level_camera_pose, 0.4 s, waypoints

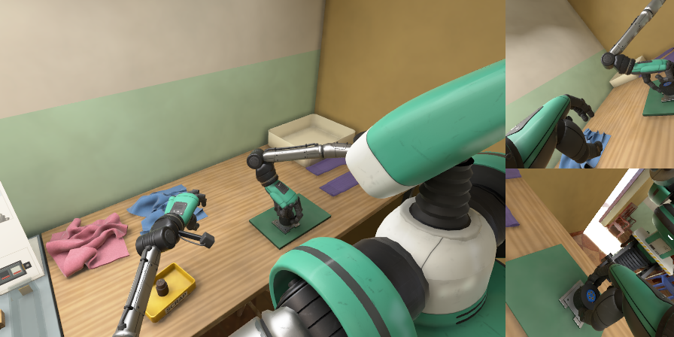R 99 680 740, 0 100 0, 83 0 -56, 39, tips 15 21 124, 23 74 125, 5 75 124, -10 40 62, -21 39 56. L -163 567 628, 9 81 57, -14 58 -80, 46, tips 15 -16 124, 24 -77 125, 6 -77 125, -10 -40 66, -22 -39 59. Base. Camera 1530, -1 55 83, 100 2 0
R525670435500600500583500444039t500500500i500500500m500500500r500500500l500500500 L459642407509581557486558420046t500500500i500500500m500500500r500500500l500500500 B500500500

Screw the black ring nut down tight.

R525671435501600500514500401024t503534489i499483496m501483495r500500496l500501497 L460642407509581557486558420047m500499500l501500500 B500501500
